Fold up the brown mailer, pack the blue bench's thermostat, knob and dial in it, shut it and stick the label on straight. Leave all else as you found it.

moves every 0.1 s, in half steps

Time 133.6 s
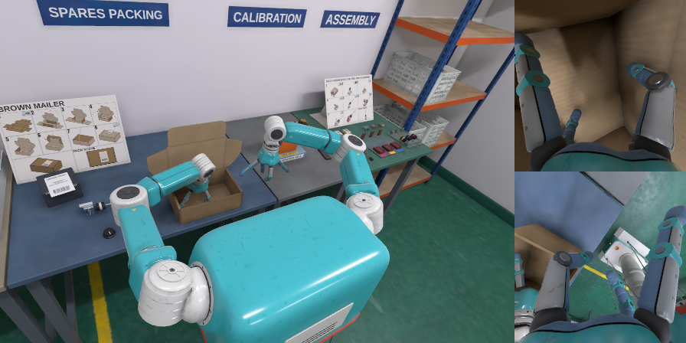C538 R532675471499600504528504404031t500478623i595500610m500522623r404500609e603636470 L462709470483593532415470543095t500554623i596500609m500446624r404500609e433651392

R535476503498512499500 L455498557
R536476506498512499500 L462492550
R536476506497512501500 L483474518
R535476503500512500500e536476492 L503454490
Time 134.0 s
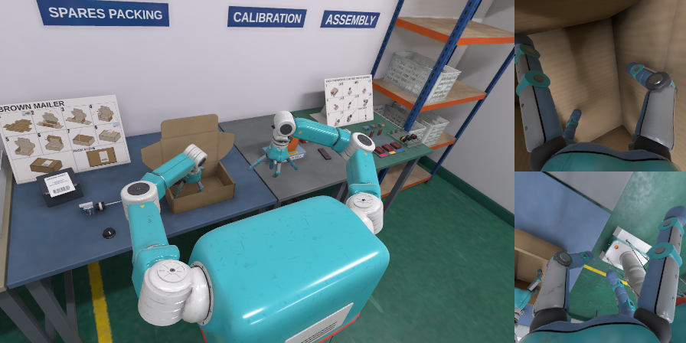C538 R540671472499600502519503402031t500478623i595500610m500522623r404500609e610633469 L455707480484593532415470543095t500554623i596500609m500446624r404500609e438650395

R536474501500512500500 L506426485
R535474503498512499500e532470488 L503408490
R534478505498512499500 L501406482
R534476505500512500500 L497418464
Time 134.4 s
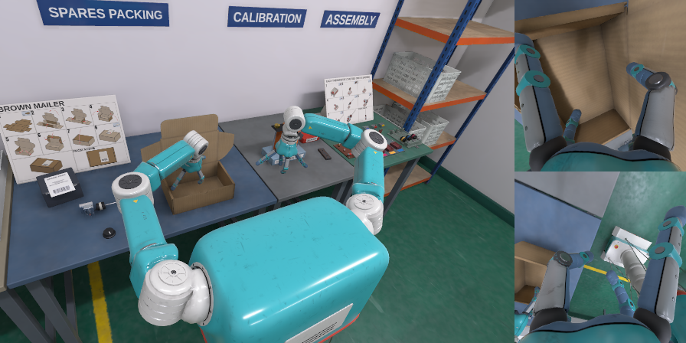C538 R547666473499600502509502400031t500478623i595500610m500522623r404500609e618627467 L456690477483593532415470543095t500554623i596500609m500446624r404500609e434641394

R535474503500510500500 L494446435
R535474503498512499500 L492478411498502499500
R534476505498512499500 L488494400494506499500
R534476505500512500500 L488496400489508496500
